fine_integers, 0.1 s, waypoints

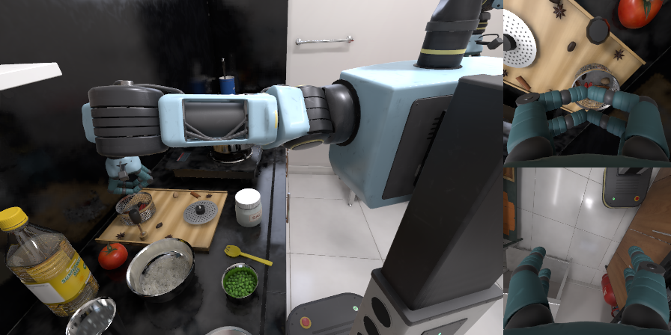R 332 -401 337, 0 0 -100, 0 100 0, 112, tips 19 -66 131, 19 66 131, -19 66 131, -19 -66 131. L 310 647 123, 6 2 -100, -24 97 1, 0, tips 19 7 109, 19 -6 108, -19 -6 110, -19 6 110. Base. Camera -300 404 535, 83 -16 -54, -22 -97 -5
33196,-40092,33718,3,-31393,-1,11170,1858,-6584,13116,1857,6568,13122,-1857,6568,13122,-1857,-6568,13122,30989,64704,12261,-3714,30600,217,0,1855,677,10857,1857,-610,10849,-1857,-593,11008,-1857,600,11033,0,0,0

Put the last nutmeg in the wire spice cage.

33150,-40110,33719,3,-31405,-15,11170,1858,-6583,13117,1857,6567,13123,-1857,6567,13123,-1857,-6567,13123,31425,64198,11990,-3047,30681,190,15,1855,877,10807,1857,-810,10799,-1857,-690,10757,-1857,701,10781,-22,34,-8
